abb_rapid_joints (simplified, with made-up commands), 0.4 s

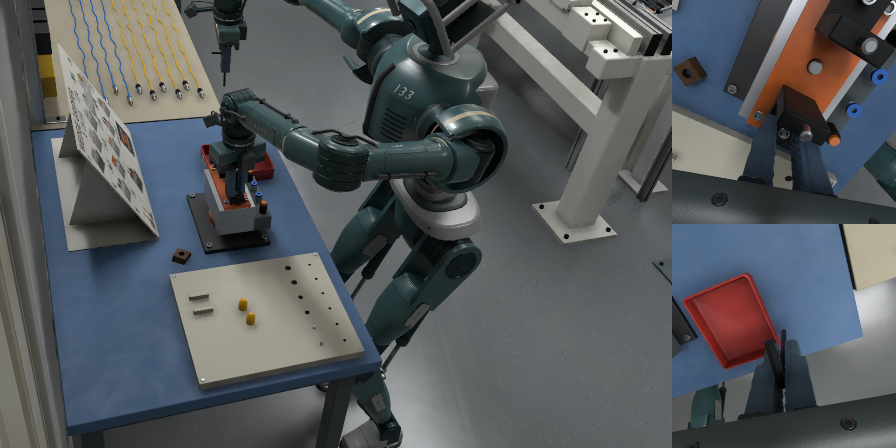R joints 94 72 -75 113 -82 107 -130, 390 -342 214, 0 0 -100, -13 -99 0, 5. L joints 103 14 -104 91 102 -80 -1, 450 12 121, -1 1 -100, -97 -26 0, 14. Torso joints 412. Base. Camera 821 1250 1155, -34 -68 -65, -93 34 13
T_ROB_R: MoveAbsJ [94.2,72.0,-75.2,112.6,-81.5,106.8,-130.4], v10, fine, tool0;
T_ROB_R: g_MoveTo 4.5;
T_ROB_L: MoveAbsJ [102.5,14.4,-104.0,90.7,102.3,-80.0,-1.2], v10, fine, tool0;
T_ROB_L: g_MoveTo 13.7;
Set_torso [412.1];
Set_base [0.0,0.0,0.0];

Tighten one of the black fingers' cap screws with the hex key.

T_ROB_R: MoveAbsJ [95.5,70.6,-74.3,111.8,-80.4,108.6,-130.1], v30, fine, tool0;
T_ROB_R: g_MoveTo 0.0;
T_ROB_L: MoveAbsJ [103.6,14.6,-102.9,90.5,103.3,-81.4,-1.5], v30, fine, tool0;
Set_base [-0.1,0.0,0.0];
